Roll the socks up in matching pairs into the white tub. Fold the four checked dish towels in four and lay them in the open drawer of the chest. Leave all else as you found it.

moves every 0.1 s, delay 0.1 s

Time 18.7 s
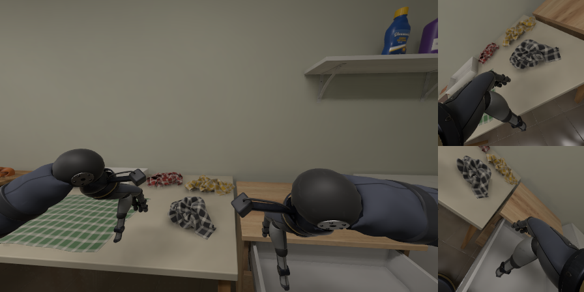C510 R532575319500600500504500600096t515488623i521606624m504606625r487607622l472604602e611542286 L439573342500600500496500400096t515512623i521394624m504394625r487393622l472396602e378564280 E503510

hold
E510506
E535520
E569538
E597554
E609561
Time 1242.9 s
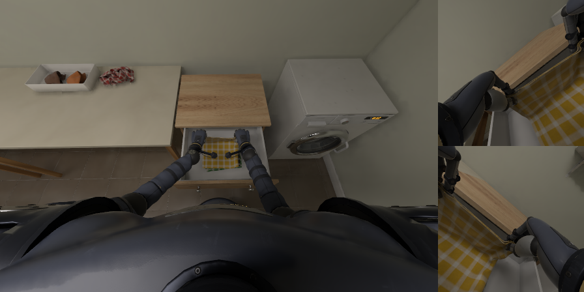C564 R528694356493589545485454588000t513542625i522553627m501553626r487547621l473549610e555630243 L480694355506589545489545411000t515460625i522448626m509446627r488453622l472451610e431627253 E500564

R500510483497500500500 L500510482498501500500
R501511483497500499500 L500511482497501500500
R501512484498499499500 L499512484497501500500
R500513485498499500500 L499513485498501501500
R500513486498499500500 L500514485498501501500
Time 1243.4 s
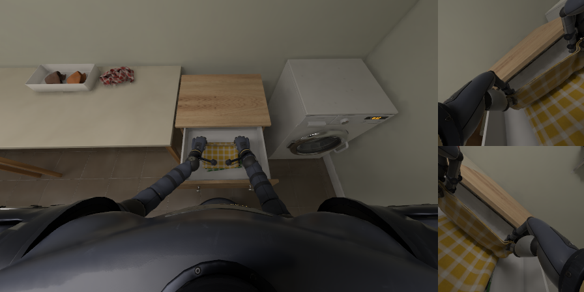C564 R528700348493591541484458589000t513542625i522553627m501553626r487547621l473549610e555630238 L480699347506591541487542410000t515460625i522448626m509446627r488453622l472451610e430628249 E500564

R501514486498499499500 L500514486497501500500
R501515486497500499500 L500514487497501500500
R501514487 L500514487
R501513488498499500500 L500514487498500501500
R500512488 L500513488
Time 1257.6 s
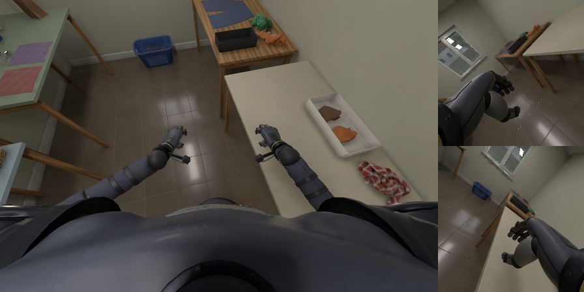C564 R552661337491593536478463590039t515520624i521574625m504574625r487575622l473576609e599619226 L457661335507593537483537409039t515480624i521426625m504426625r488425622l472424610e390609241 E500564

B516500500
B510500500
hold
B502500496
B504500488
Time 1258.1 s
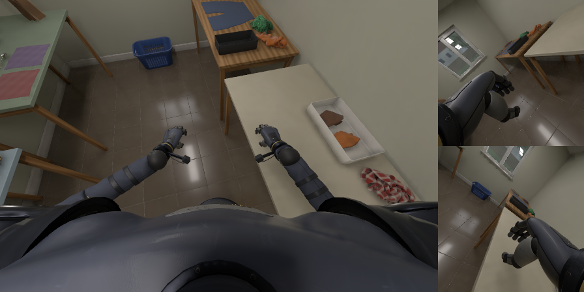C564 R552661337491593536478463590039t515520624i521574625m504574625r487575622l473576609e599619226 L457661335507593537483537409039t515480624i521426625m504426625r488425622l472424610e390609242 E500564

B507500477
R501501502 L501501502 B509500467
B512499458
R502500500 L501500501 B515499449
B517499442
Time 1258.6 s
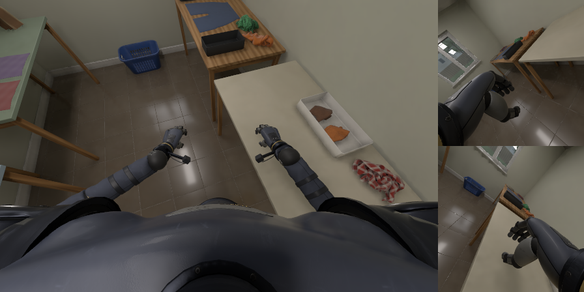C564 R552661337491593536478463590039t515520624i521574625m504574625r487575622l473576609e599619227 L457661335507593537483537409039t515480624i521426625m504426625r488425622l472424610e391609241 E500564

L501500500 B518499436
B520499431
L501500500 B522498426
L501500501 B523498422
R501501500 B524498420
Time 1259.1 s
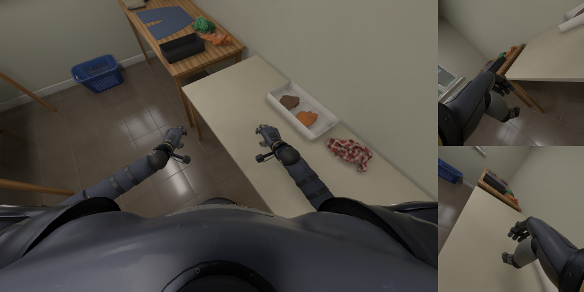C564 R553660337491593536478463590039t515520624i521574625m504574625r487575622l473576609e599619227 L457661335507593537483537409039t515480624i521426625m504426625r488425622l472424610e391609242 E500564

L501500500 B524498420
L501500499500501500500 B523498420
B523498422
L500499499500500500500 B523498425
B521498429
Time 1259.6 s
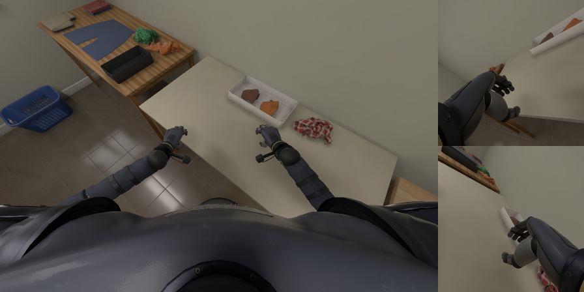C564 R553661337491593536478463590039t515520624i521574625m504574625r487575622l473576609e599619227 L457661335508593537482537409039t515480624i521426625m504426625r488425622l472424610e391609242 E500564

B519498434
B518499440
B516499447
L499500499 B513499454
B511499462
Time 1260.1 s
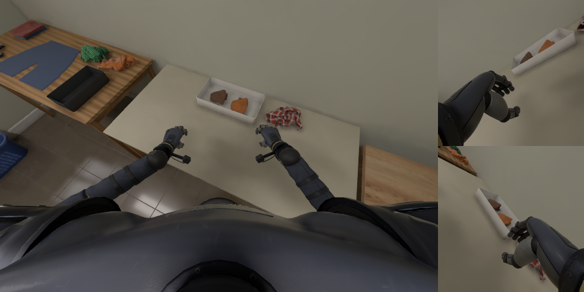C564 R553661337491593536478463590039t515520624i521574625m504574625r487575622l473576609e599619226 L457661335507593536483537409039t515480624i521426625m504426625r488425622l472424610e390609242 E500564

R499499500 B508499472
B505499482
L499499499 B502499492
R499499499 L498499499
hold
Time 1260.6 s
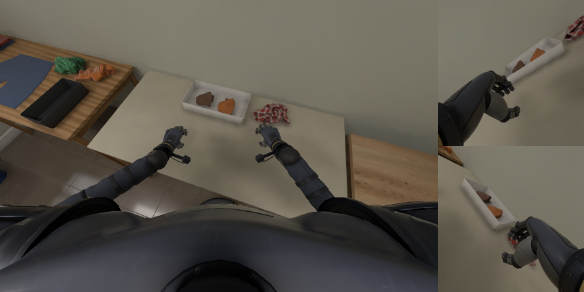C564 R552661337491593536478463590039t515520624i521574625m504574625r487575622l473576609e599619227 L457661335507593536483537409039t515480624i521426625m504426625r488425622l472424610e390609241 E500564

hold
hold
B500500500 E499499
E488488
E468468
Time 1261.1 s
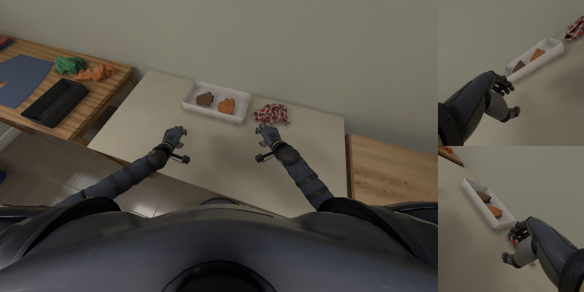C564 R552661337491593536478463590039t515520624i521574625m504574625r487575622l473576609e599619227 L457661335507593536483537409039t515480624i521426625m504426625r488425622l472424610e390609242 E500564

E452452
E453453
hold
hold
hold
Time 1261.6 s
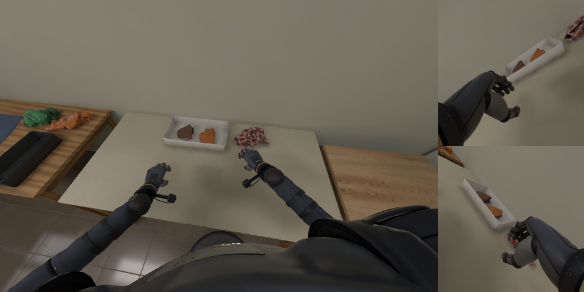C553 R531664342484593534461463584039t515520624i521574625m504574625r487575622l473576609e598623243 L438664321500593537501537407039t515480624i521426625m504426625r488425622l472424610e390612217 E489553

hold
hold
hold
hold
R501494509499499499500 L499494500500499498500
R501489518497497498500 L498488501501498496500
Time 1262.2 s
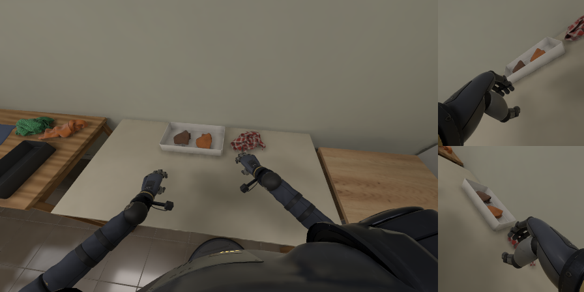C552 R529664343484593533460463584039t515520624i521574625m504574625r487575622l473576609e598623244 L436664320500593537502537407039t515480624i521426625m504426625r488425622l472424610e391613215 E488552

R501486524497497498500 L498485502502498494500
R501485527496496498500 L498483503502498493500
R501483531496496498500 L497479503502497493500
R501481535495495498500 L497476503502496492500
R501482538495495497500 L498473504502496491500
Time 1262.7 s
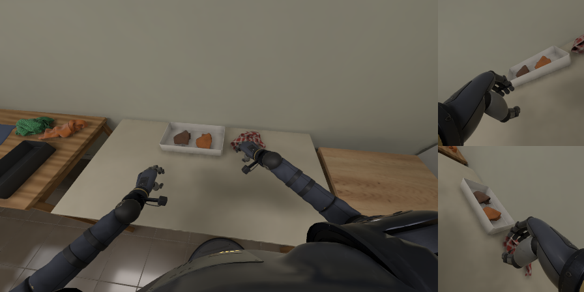C552 R530655359486596525452471583039t515520624i521574625m504574625r487575622l473576609e603616268 L435653322510591541513540409039t515480624i521426625m504426625r488425622l472424610e388610213 E488552

R502483541495495497500 L498471505502496490500
R501485543494494496500 L498469506503496489500e492491502
R501486544494494496500r500499500 L499468506503496489500
R500488542494494496500t500505500i500498500m500499500 L499469506503495489500
R500490538494494496500t500501500i500499500l500499500 L500471506503495488500
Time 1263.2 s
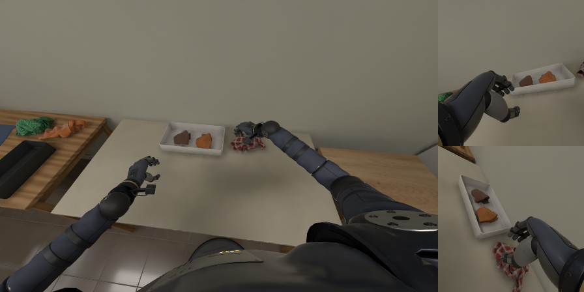C552 R530649379490599514442483580039t515520624i521574625m504574625r487574622l473576609e600607288 L435638324523586546526540412039t515480624i521426625m504426625r488425622l472424610e384606214 E488552

R500491535495494496500t500505500i500498500m500498500r500499500 L501473506502496489500
R500493531495495496500t500499500i500501500m501500500 L500475506502496490500
R500495528496496496500i500500501m500499500 L500477506502496492500
R500496524497497497500 L500481505502497493500
R500498514498498498500i500499500 L500489503
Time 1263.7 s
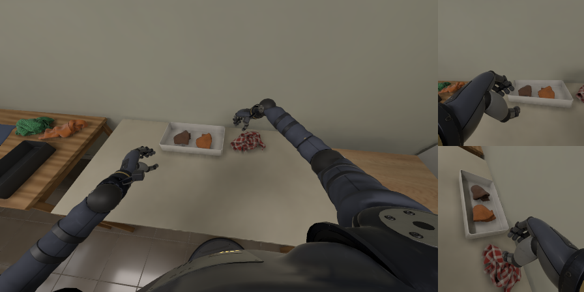C552 R531645396497600504434495575036t515522624i521573626m504573625r487573622l473575609e587599306 L435624328534578552541538417039t515480624i521426625m504426625r488425622l472424610e384606215 E488552

hold
hold
hold
hold
hold
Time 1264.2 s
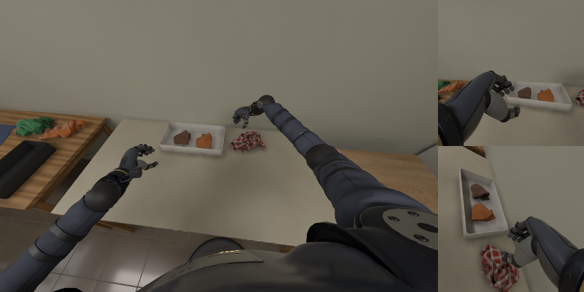C552 R531645399498600502433497574036t515522624i521572625m504572625r487573622l473575609e583597310 L435622329535577553542537417039t515480624i521426625m504426625r488425622l472424610e384606216 E488552

R499504500e500505499 L500503500e498501500
R500509500e500511499 L500509500e498507500
R500516499e501517500 L500516500e499515500
R500521500e501520500 L500522500e500521499
R500526501e499523500 L500526500e502523498
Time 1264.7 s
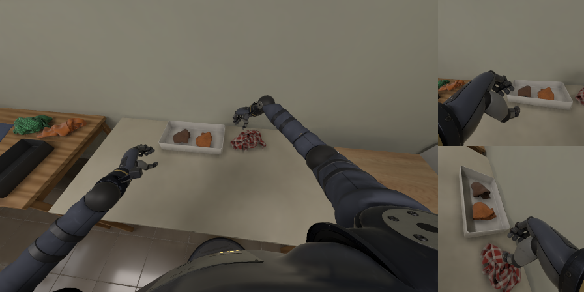C552 R531645398498600502433497574036t515522624i521572625m504572625r487573622l473575609e583596310 L435623329535577553542537417039t515480624i521426625m504426625r488425622l472424610e384605216 E488552

R500525501e499522499 L500525500e502523498
R500522500e500521499 L500522500e501521499
R500519499e500520499 L500520499e500520500
R500518499e501520500 L500519499e499519500
R499519500e501520500 L500519500e499520500
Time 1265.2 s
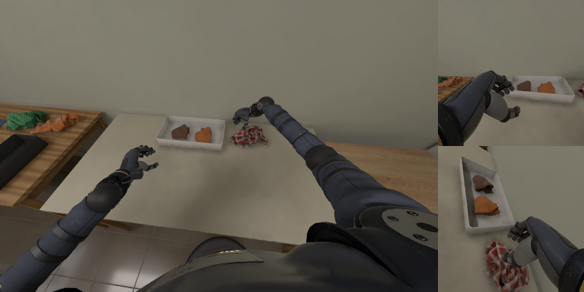C552 R531646399498600502433497574036t515522624i521572625m504572625r487573622l473575609e583596309 L435624328535577553542537417039t515480624i521426625m504426625r488425622l472424610e385605215 E488552

R500521500e500521500 L500521500e500521500
R500521500e500521500 L500521500e500521500
R500521500e500521500 L500521500e500521500
R500520500e500521500 L500519500e500521500
R500520500e500521500 L500520500e500521500
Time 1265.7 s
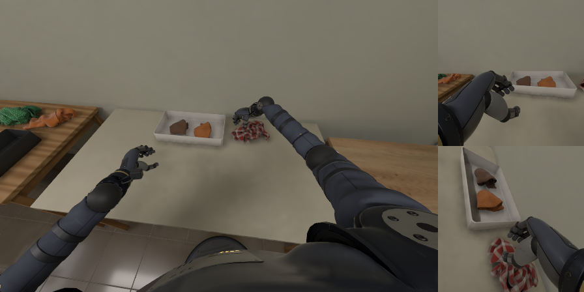C552 R531646399498600502433497574036t515522624i521572625m504572625r487573622l473575609e583596309 L435624328535577553542537417039t515480624i521426625m504426625r488425622l472424610e384605215 E488552

R500519500e501521500 L500520500e499520500
R500516500e502520500 L500516500e498519501
R500510500e502514500 L500510500e498513502
Le499505501
hold
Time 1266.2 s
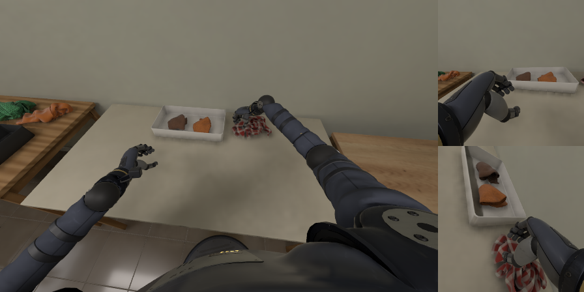C552 R530644399498600503433497574036t515522624i521572625m504572625r487573622l473575609e583597309 L435622328535577553542537417039t515480624i521426625m504426625r488425622l472424610e384605216 E488552

hold
hold
hold
R499505502t500501500r500499500l499499500
R497509503500499500500t501505500i500497500m500498500r500498500l499498500
R496512504t500503500i500498500m500499500l500498500
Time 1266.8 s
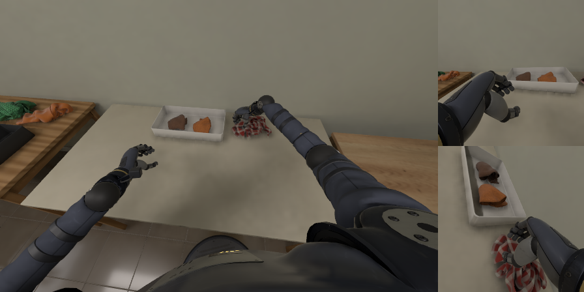C552 R530645399498600502433497574036t515522624i521572625m504572625r487573622l473575609e583597310 L435622329535577553542537417039t515480624i521426625m504426625r488425622l472424610e384606216 E488552

R496513504t501510498i500494499m500497499r500497500l500497500
R497516504499499500500t500502500i500498500m500499500r500498500
R497518504t501508498i500496499m500497499
R498518504t500497501i500501501m500500501
R499518503500500499500t499496501m500499500
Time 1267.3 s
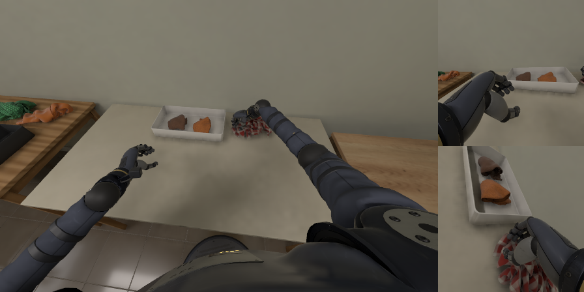C552 R529653401498600501432498573024t516529623i521567625m504570625r488570622l472572609e576598311 L435622329535577553542537417039t515480624i521426625m504426625r488425622l472424610e384606216 E488552

R500517502i500502501
R499515501500500499500i500501500
R500513501
R500511500499500500500t500499500
hold
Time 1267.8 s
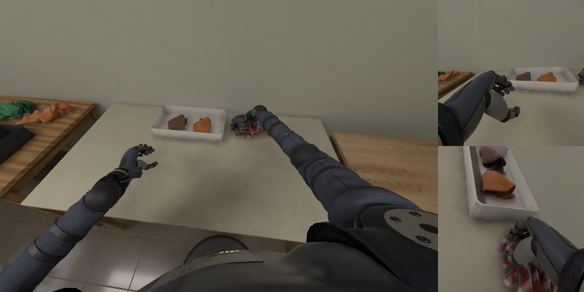C552 R528662402499600501431499573028t515525624i521569626m504569625r488570622l472572609e571599312 L435622329535577553542537417039t515480624i521426625m504426625r488425622l472424610e384606216 E488552

R500502500
hold
hold
Rm500500501
R500502500
R501503500
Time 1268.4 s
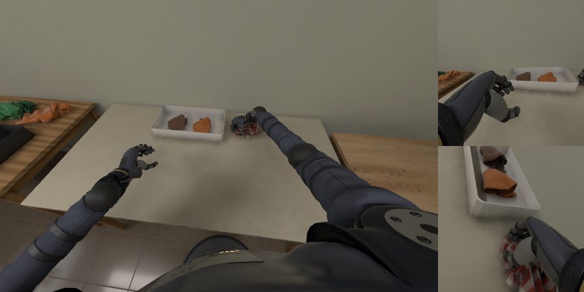C552 R528664402499600500431499573029t515525624i521569625m504569625r488570622l472572609e570598313 L435622329535577553542537417039t515480624i521426625m504426625r488425622l472424610e384606216 E488552

hold
R500503499 L501500500
Rm500501500r500499500
hold
R501504500
Ri500499500r500497500l500497500
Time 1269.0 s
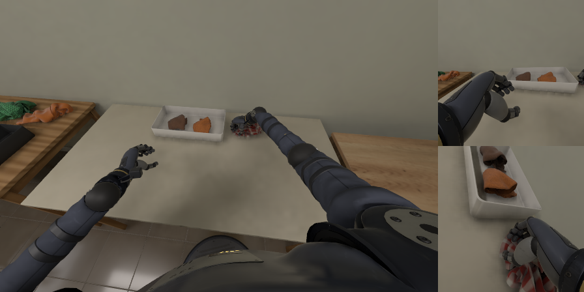C552 R528664402499600500431499573029t515525624i521569625m504568625r488569622l472572609e569599313 L436622329535577553542537417039t515480624i521426625m504426625r488425622l472424610e384606216 E488552

Rt501509498i500495499m500498500r500494500l500494500
R501504499t502518495i500490497m500496499l500494500
Rt502524492i500487496m500494498
Rt501516495i500491498m500496499r500497500l500497500
Rt500504499i500497500r500498500l500497500
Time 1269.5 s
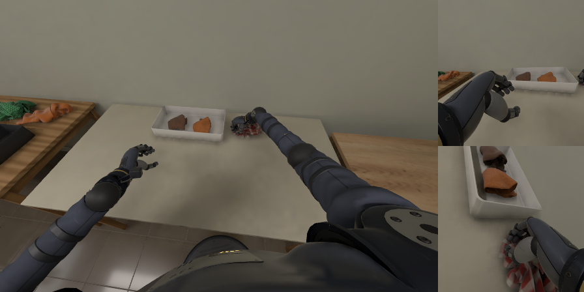C552 R528664402499600500431499573002t517544619i521557622m504564623r488563621l472565609e569599313 L436622329535577553542537417039t515480624i521426625m504426625r488425622l472424610e384606216 E488552

R500504499t499495503i500501501m500499501r500498500l500497500
Rt499493503i500502501r500497500l500497500
Rt499492503i500503501
R501504499t500494502i500502501m500501501r500497501l500498500
Rt500495502i500502501m500501502
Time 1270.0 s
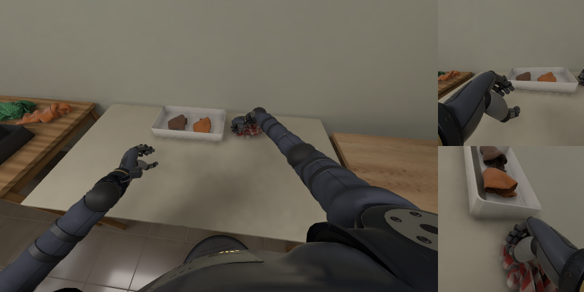C552 R528664403499600501431499573006t516539621i521559624m504561623r488560621l472561609e569599313 L436622329535577553542537417039t515480624i521426625m504426625r488425622l472424610e384606216 E488552

Rt500496502i500502501m500502502r500500501l500501500
Rt499495502i500503501m500503502r500503500l500503500
Rm500502501r500505500l500505500
Rt500499500m500503501r500502500l500501500
Rt500507498i500497499m500500501r500497500l500496500
R501505499t501514496i500493498m500498500
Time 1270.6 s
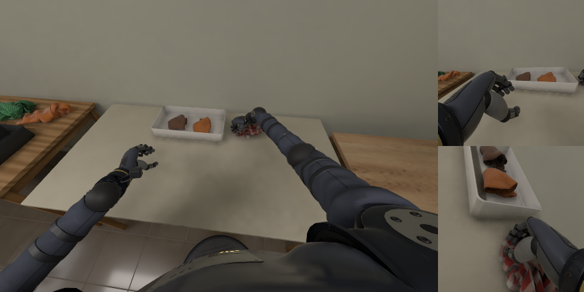C552 R528664403499600501431499573014t515533624i521563625m504561624r488562622l472564609e569599313 L436622329535577553542537417039t515480624i521426625m504426625r488425622l472424610e384606216 E488552

Rt502520493i499489497m500496500
Rt503521491i499489496m500496499
Rt503521489i499488495m500494498r500498500l500499500
Rt503520489i500486494m500495498l500498500
Rt504521488i500484493m500495498r500499501
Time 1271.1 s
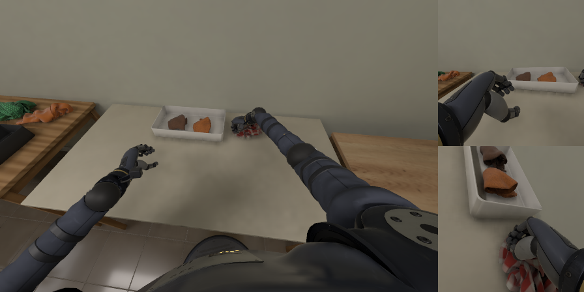C552 R528665403499600501431499573000t516549619i520557624m504556623r488557621l473559609e569598313 L436622329535577553542537417039t515480624i521426625m504426625r488425622l472424610e384606216 E488552

Rr500499501l500498500
R500500500500500500500t499485506i499502501m500502503r500501501l500501500
Rt500493504i497500500m500503502r500500501l500499500
Rt502506498i497493497m501499500
Rt504525487i498485494m501495498r500499500l500498500
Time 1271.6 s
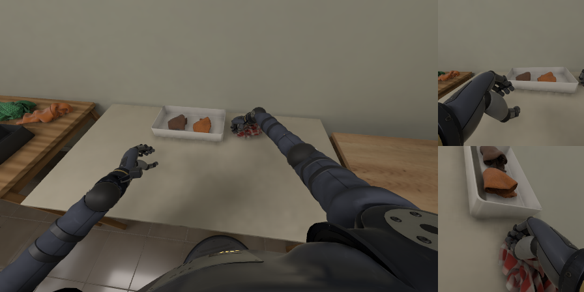C552 R528664403499600501431499573000t515546621i522557624m504554623r488555621l473558609e569599313 L436622329535577553542537417039t515480624i521426625m504426625r488425622l472424610e384606216 E488552

Rt504525486i499485494
Rm500495498
R501502500t504517490i499486494m500496498
R501503500t502503499i499492498m500499500r500502500l500502500
Rt501489504i500499501m500503502r500503500l500504500
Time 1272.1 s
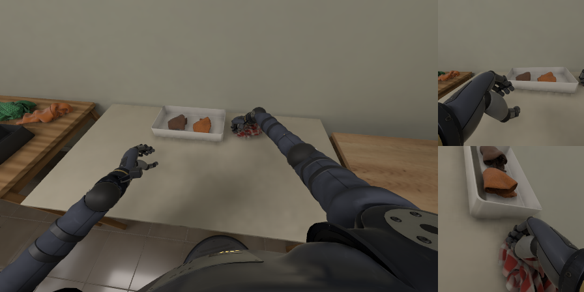C552 R528664403499600501431499573000t515552619i521557624m504554623r488554621l473556609e569599313 L436622329535577553542537417039t515480624i521426625m504426625r488425622l472424610e384606216 E488552

R500503500t500485505i500500501
Rm500504502r500503501
R501504500t500494501
Rt500496501m499504503
R501504499i501501500r500499500l500499500
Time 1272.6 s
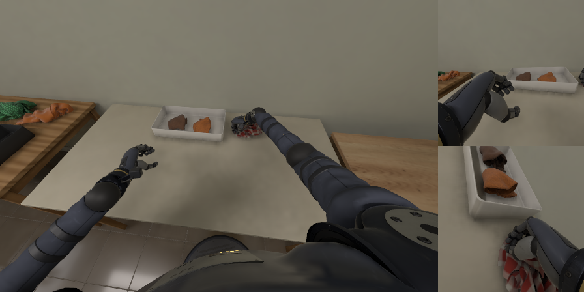C552 R528665403499600501431499573002t515539624i521556625m504555624r488558622l473560609e568598313 L436622329535577553542537417039t515480624i521426625m504426625r488425622l472424610e384606216 E488552

Rm500502502
Rt500499501m500502502
Ri500499500l500499500
R501505499i499500500r500499500
Rt500505500i499496500m500497501r500494500l500495500
Rm500496501l500495500
R502505499t500506500i500496501r500494499l500495500
Rt500506500i500495500m500496501r500494499l500494500
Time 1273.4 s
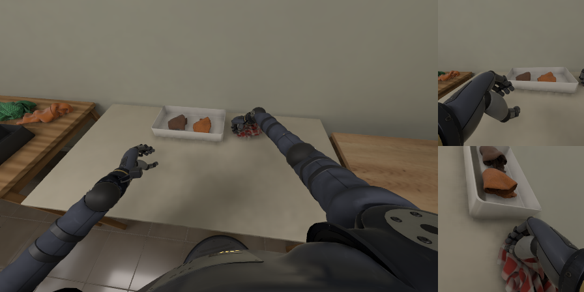C552 R528664403499600501431498573000t515540625i521554625m504551625r488553622l473555609e568598313 L436622329535577553542537417039t515480624i521426625m504426625r488425622l472424610e384606216 E488552

Ri500494499m500496501
R501505499t501511496i500492497m500498499
Rt503529488i498483493m501493497
Rt506542477i497476488m501490494
Rt506542476i495476488
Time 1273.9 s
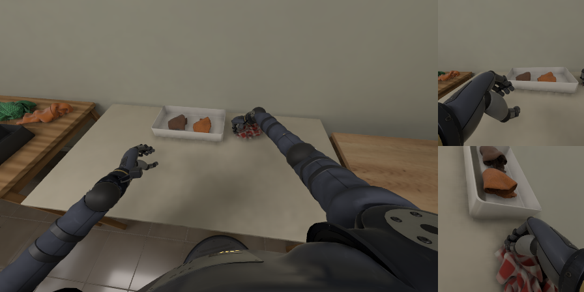C552 R528664403499600501431499573000t515544625i523551626m504547624r488547621l473549609e568598313 L436622329535577553542537417039t515480624i521426625m504426625r488425622l472424610e384606216 E488552

R501503499t505537478i493481490m500490495
Ri495478489m501490495
hold
Rt506534479
hold
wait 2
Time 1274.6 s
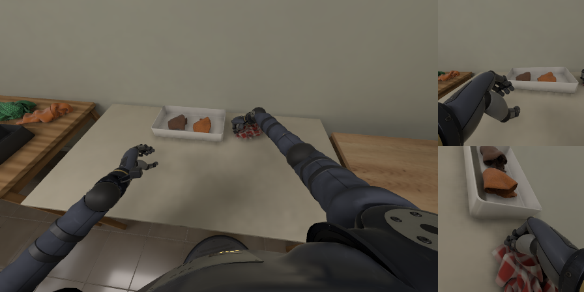C552 R528664403499600501431499573000t514553623i522549625m504546624r488547621l473549609e569598313 L436622329535577553542537417039t515480624i521426625m504426625r488425622l472424610e384606216 E488552

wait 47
R501499499
R501496498
R501493497
R499489497
R499487497
R500486497
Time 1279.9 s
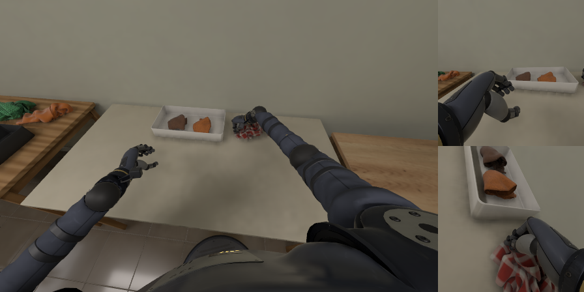C552 R528662401499600501431499573000t514553623i522549625m504546624r488547621l473549609e571599312 L436622328535577553542537417039t515480624i521426625m504426625r488425622l472424610e384606216 E488552

R500487496
R500489496
R499491497
R499492498t500493502i499501500m500505501r500504500l500501500
R500495499t500490501i500502500m499505501l500504500
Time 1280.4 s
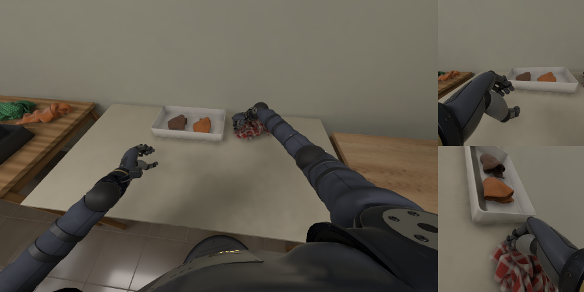C552 R527655400499600501431499573000t514553623i522549625m504546624r488547621l473549609e576599311 L435622328535577553542537417039t515480624i521426625m504426625r488425622l472424610e384606216 E488552

Rt499490500i500501500
Rt499495499i500499500m499502501
Rt499499498i500497499
Rt498496500i501500500m499503502
R501500498500502500500t498493501i501502501m499505503r500502500l500501500
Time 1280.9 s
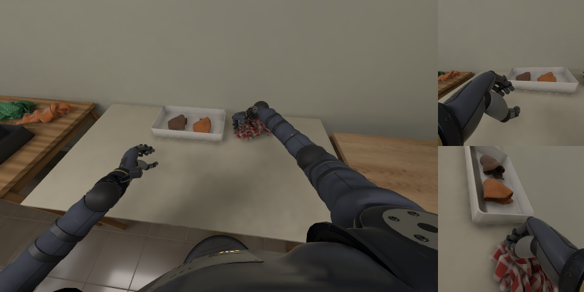C552 R527654399499600501431499573000t514549620i523549625m503546623r488551621l473553609e576599311 L436622328535577553542537417039t515480624i521426625m504426625r488425622l472424610e384606216 E488552

R502501497501504501500t498489502i502506502m499508503r500504500l500504500
R503502496501505501500t497482502i501511503m498512503r500509500l500508500
R503502495501505501500t497486502i500508502r500505500l500505500
R503503495501506501500t499486501i499510501m499511501r500509500l500507500
R503503495502507501500t501496501i499503499m500505500r500503500l500504500
